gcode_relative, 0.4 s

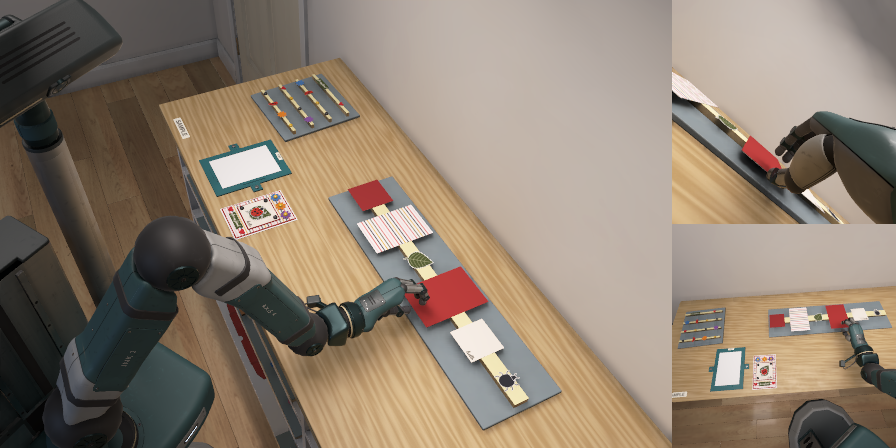R 361 521 44, 37 61 -70, 36 60 72, 20, tips 15 29 124, 21 64 125, 4 64 126. Base. Camera 639 -187 1063, -37 58 -73, 84 54 0

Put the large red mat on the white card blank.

G91 G1 X10.7 Y17.3 Z-8.0 A0.1 B-0.2 C0.1 S19.8
